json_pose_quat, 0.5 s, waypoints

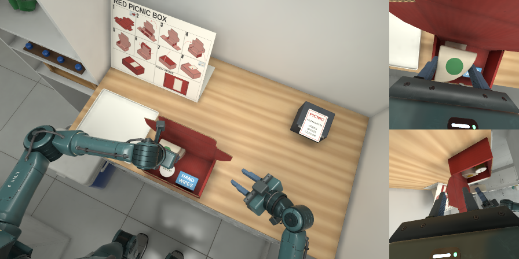R 493 -222 160, 29 76 -58, -93 37 1, 40. L 473 34 139, 30 -1 -95, -3 -100 0, 72. Base. Camera 317 -143 967, 31 14 -94, 41 -91 0
{"right": {"position": [0.493, -0.222, 0.160], "rotation": [0.376, -0.498, 0.736, 0.262], "gripper": 0.040}, "left": {"position": [0.473, 0.034, 0.139], "rotation": [0.002, 0.988, -0.016, 0.154], "gripper": 0.072}, "base": [0.000, 0.000, 0.000]}

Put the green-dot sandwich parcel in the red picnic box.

{"right": {"rotation": [0.377, -0.498, 0.736, 0.262]}, "left": {"position": [0.477, -0.058, 0.138], "rotation": [0.010, 0.987, -0.043, 0.155], "gripper": 0.069}}
